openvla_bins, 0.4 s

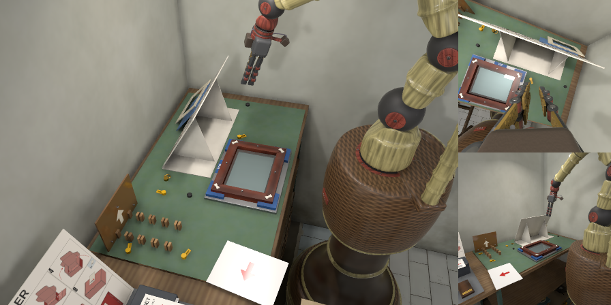R 66 -267 1332, -22 63 75, -7 -77 63, 21. Base. Camera 1035, -3 -72 -69

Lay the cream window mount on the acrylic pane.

93 86 167 108 203 201 41 128 128 128
